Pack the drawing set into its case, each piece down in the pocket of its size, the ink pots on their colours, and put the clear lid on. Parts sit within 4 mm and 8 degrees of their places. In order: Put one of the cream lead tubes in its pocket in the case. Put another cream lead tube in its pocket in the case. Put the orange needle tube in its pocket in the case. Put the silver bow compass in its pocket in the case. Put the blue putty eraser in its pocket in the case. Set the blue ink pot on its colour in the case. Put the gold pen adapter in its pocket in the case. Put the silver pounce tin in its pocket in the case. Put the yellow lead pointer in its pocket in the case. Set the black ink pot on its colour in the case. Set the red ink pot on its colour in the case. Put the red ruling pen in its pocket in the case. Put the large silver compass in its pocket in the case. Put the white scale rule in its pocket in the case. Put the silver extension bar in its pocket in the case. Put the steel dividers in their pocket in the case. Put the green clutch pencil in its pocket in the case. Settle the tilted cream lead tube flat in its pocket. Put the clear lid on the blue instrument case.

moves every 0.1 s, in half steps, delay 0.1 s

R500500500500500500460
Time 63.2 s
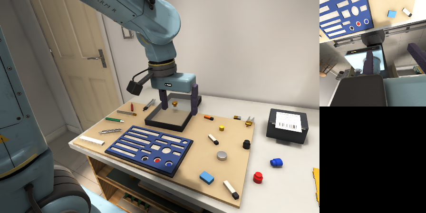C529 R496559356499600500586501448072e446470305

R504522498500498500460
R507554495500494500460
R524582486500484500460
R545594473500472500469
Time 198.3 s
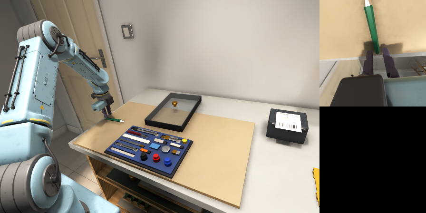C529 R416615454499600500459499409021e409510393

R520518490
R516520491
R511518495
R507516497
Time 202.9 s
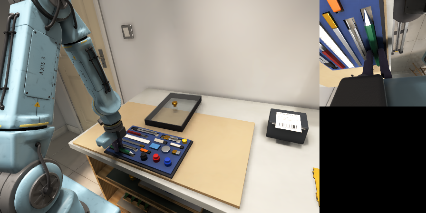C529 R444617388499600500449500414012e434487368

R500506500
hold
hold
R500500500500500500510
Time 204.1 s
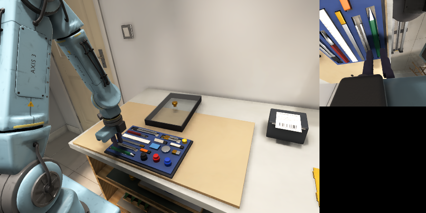C529 R445609389499600501449500414015e430482361

R571468579
R579488593
R586500601499498498500
R586500601
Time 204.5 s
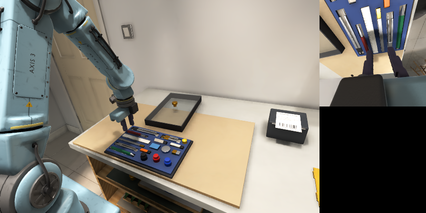C529 R459601405498600500450500414034e434484363

R586500601500498500500
R586502601500498500500
R586502601
R583502598502498499500
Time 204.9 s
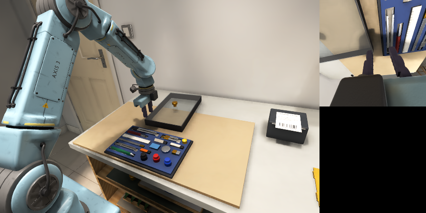C529 R478600427498600500451499413034e443496377

R578500591502498499500
R572502585500498500500
R565504579
R560510573502498499500
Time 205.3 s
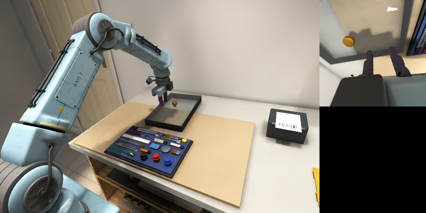C529 R495600447498600500452499412034e453512388

R543512552
R523510530
R509506511
R503502503
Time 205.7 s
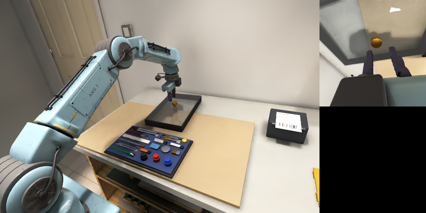C529 R504602459498600500453499412034e460528395

hold
hold
hold
R498500496500496500526
R495500487502490499500
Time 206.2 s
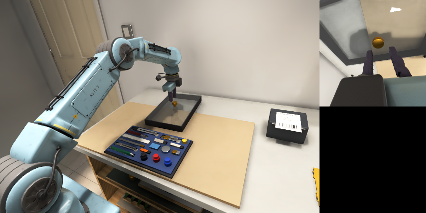C529 R505603459498600501453500412034e461528395

R487500464503476497500
R477500443506462493500
R468500427508452493500
R466502421508448493500
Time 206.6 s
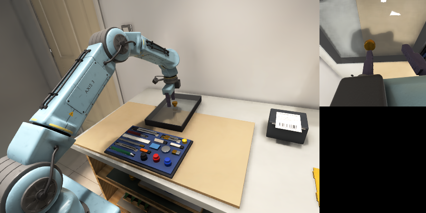C529 R502603452501600503469503405060e458518390

R466506417505444491500
R462514407504438488500e500434431
R457516399505434485500
R452518394507432484500
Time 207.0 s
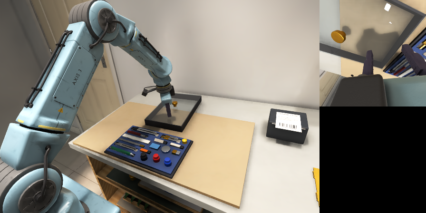C529 R494605433506599511513510401060e457501376

R452522392504430483500
R451522390502428480500
R453520396502432478500
R460518413501444482500
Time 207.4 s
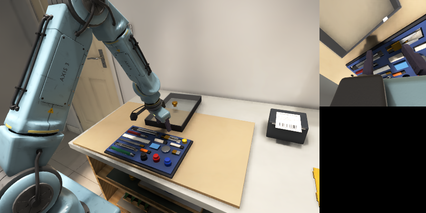C529 R484609410512597520563508423060e456490362

R469516430500456485500
R483510457500472489500
R490504480500486496500
hold
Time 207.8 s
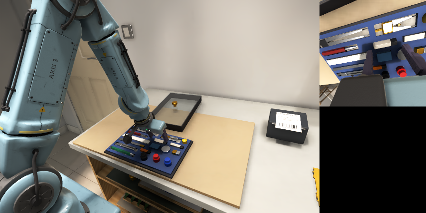C529 R477612395516595526586500449060e452487359

hold
hold
hold
hold
R502504504
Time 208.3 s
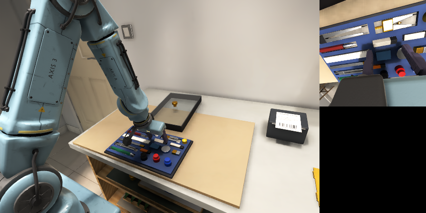C529 R477612394516595526587500450060e452487358

R505508507503500501500
R506514510
R506516510503502501500
R504516509
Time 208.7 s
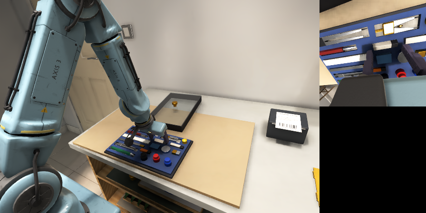C529 R478614396515595527587501450060e454488360

R504514505502500499500
R503510501
R502506499
R502502499
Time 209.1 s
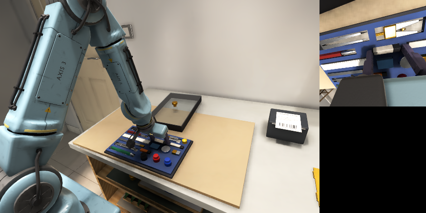C529 R479617397515595528586501450060e455491363

hold
R500500500500500500460
R500500500500500500460
R500500500500500500460
R500500500500500500490
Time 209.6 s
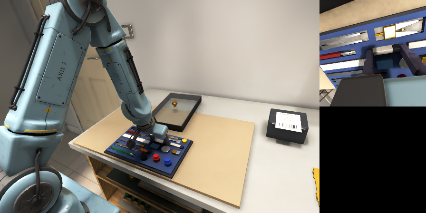C529 R479617396515595528586501450056e456491363

R500500500500500500490
R500500500500500500490
hold
hold
R500494500498500501500
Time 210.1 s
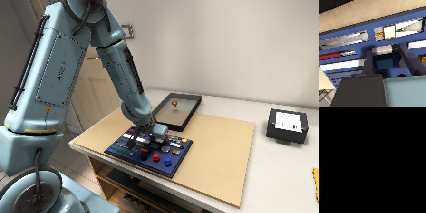C529 R479617396515595528586501450054e456491363

R500486500494500502500
R501472502488500507500
R501460502481500512500
R504460498472500516500
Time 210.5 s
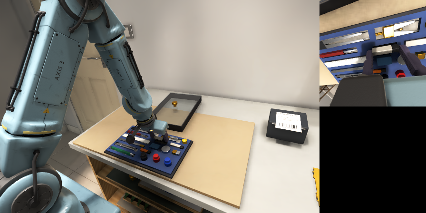C529 R479613397512597522586501450054e456489359

R502470499464500519500e523500482
R501486502463500521500e524516512
R499504503464500523500
R501520502467500520500
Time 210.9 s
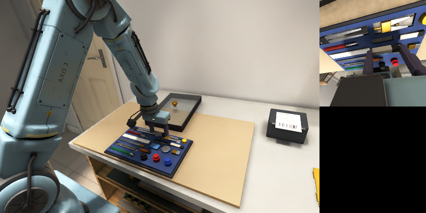C529 R479607397498600497586501449054e461488355

R501530502474500515500
R500526500484500509500
R500518500491500504500
hold
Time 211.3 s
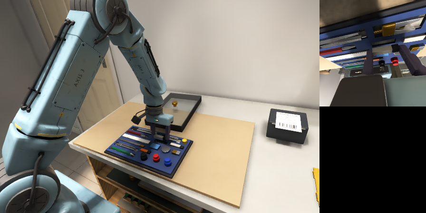C529 R479612397488597481586501449054e467496362

R500502500
hold
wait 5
R500502500
R500506500503500501500
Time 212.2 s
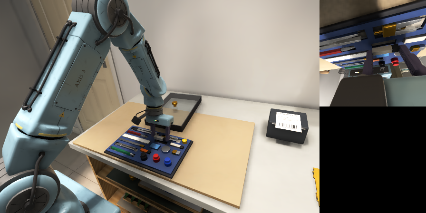C529 R479613397488597480586500450054e468497363

R500510500
R502510499
R500510500
R500510500
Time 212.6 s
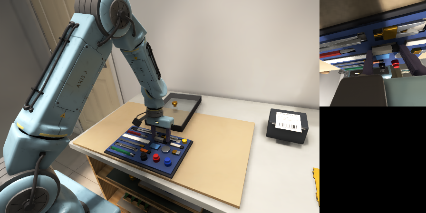C529 R479615397487597481586501450054e469498364

R500510500
R500510500
hold
R500504500
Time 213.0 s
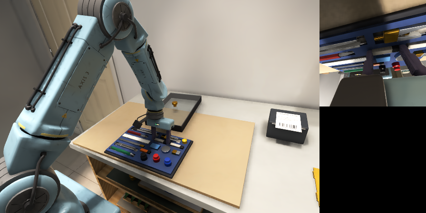C529 R479617397487597481586501449054e469499365

hold
hold
R500500500500500500510
R500500500500500500503
hold
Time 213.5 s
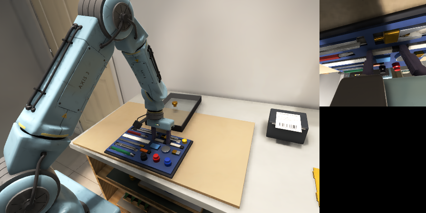C529 R479617397487597481586501449055e469500365

R500494500
R500486500
R502470506499504498500
R507456517500512496500
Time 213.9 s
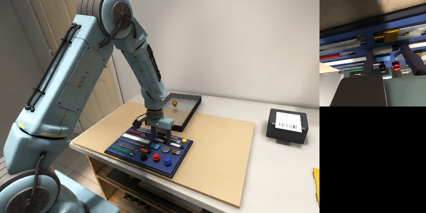C529 R479616397487597481586501449058e469499364

R517448543501528493500
R529450570502548488500
R540464598502566484500
R548478617503580481476
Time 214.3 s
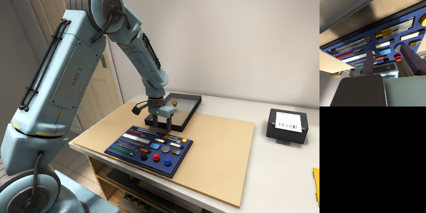C529 R483605406489598484573497432058e464496364

R552490623504586483500
R552498623507586484500
R552502621507584486500
R549502620508584488500
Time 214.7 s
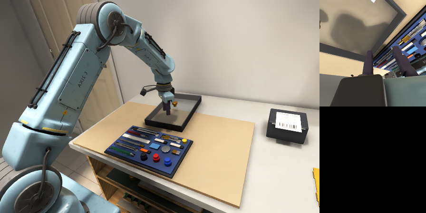C529 R494602432493599491519493402035e462506378

R544502607509574490500
R536502589510562492500
R525502561507542495500
R514502533504522498500
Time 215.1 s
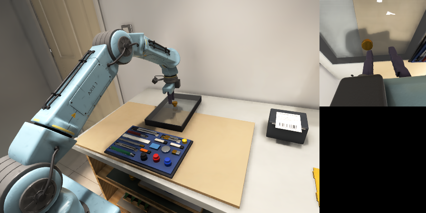C529 R503602455497600499463498407034e462524392

R506500510502508499500
hold
hold
hold
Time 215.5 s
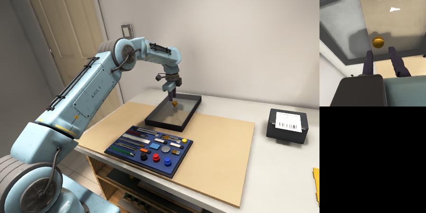C529 R505603459498600500454499411034e462528394

hold
R504508498
R507518497
R509526496
R507530497
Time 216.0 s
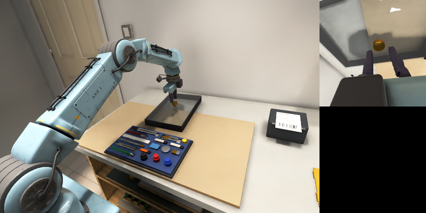C529 R506605459498600500454499411034e463529394

R504528498
R501524497
R499516498
R500510500
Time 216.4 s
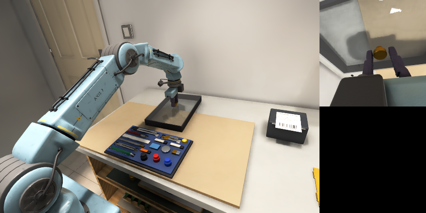C529 R507611458498600500454499411034e464532395

hold
R500502500
R500500500500502500466
hold
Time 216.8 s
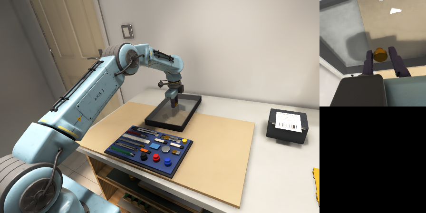C529 R507612458498600500454499411034e464532395

hold
hold
hold
hold
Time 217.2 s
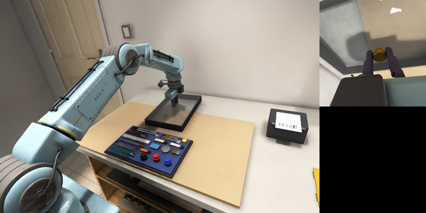C529 R507612458498600500453499412027e464532395

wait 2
R501494502
R500482500
R498460496500496500500e500476485
R493444488500492500500
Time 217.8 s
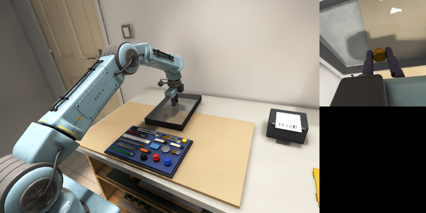C529 R507609458498600500453499412027e464532395

R483442468500480500500
R470454447500466500500
R461470425500454500500
R454488415498446501500
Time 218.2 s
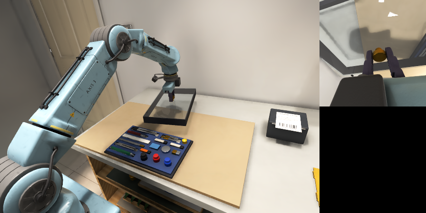C529 R502599450499600501473501404027e462518388

R447496407498440501500
R441498397498434501500
R441496392498432501500
R438496391498430501500
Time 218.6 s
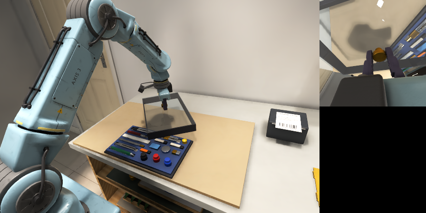C529 R490599429499600501521501402027e458500374

R439496393498432501500
R440498395498434501500
R442502400498436501500
R449504411498442501500
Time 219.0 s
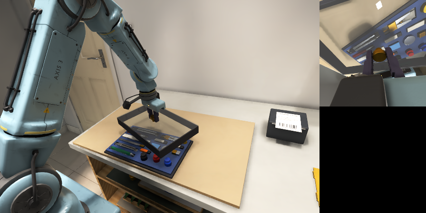C529 R476598405499600501568501426027e455487358

R462514433498458501500
R476526458500476500500
R487528479500486500500
R494518491e514508507
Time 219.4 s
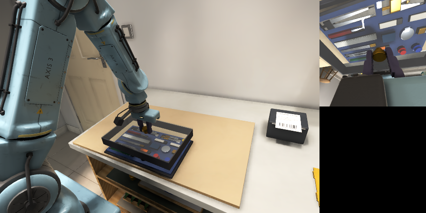C529 R469603393499600501586501449027e453483351

R499506498e509506505
Re501502502
hold
R500498500
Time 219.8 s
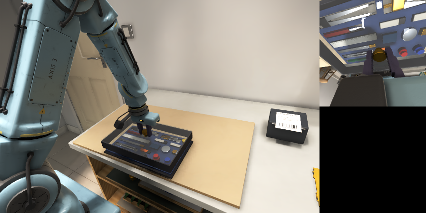C529 R469605392499600500586501450027e455484352

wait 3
R500498500499500498500
R500500500501498497500
R500504500
R500506500
